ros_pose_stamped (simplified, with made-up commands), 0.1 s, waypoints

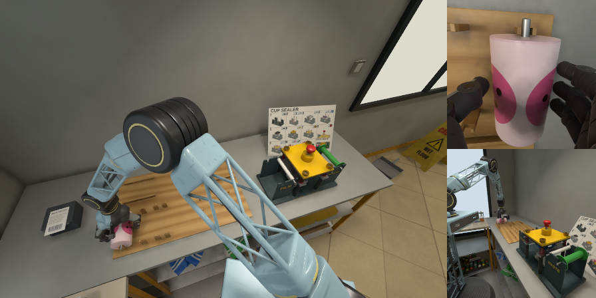R 265 712 60, -6 11 -99, -44 89 12, 91, tips 0 -58 176, 30 56 178, 0 56 178, -30 56 178. Base. Head 10 46. Camera 20 217 897, 69 12 -72, 17 -99 0
pose: {position: {x: 0.2646, y: 0.7122, z: 0.0601}, orientation: {x: 0.230, y: -0.971, z: -0.058, w: 0.015}}
gripper: {position: 0.0908}
thumb: {thumb_x: 0.0000, thumb_y: -0.0582, thumb_z: 0.1759}
index: {index_x: 0.0303, index_y: 0.0560, index_z: 0.1781}
middle: {middle_x: 0.0000, middle_y: 0.0560, middle_z: 0.1781}
ring: {ring_x: -0.0303, ring_y: 0.0565, ring_z: 0.1779}
base: {forward: 0.0000, left: 0.0000, turn_left: 0.000}
head: {pan: 0.167, tilt: 0.800}

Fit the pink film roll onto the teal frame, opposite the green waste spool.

pose: {position: {x: 0.2642, y: 0.7129, z: 0.0606}, orientation: {x: 0.230, y: -0.972, z: -0.057, w: 0.014}}
gripper: {position: 0.0794}
thumb: {thumb_x: 0.0000, thumb_y: -0.0511, thumb_z: 0.1759}
index: {index_x: 0.0303, index_y: 0.0489, index_z: 0.1780}
middle: {middle_x: 0.0000, middle_y: 0.0489, middle_z: 0.1781}
ring: {ring_x: -0.0303, ring_y: 0.0494, ring_z: 0.1779}
head: {pan: 0.176, tilt: 0.800}
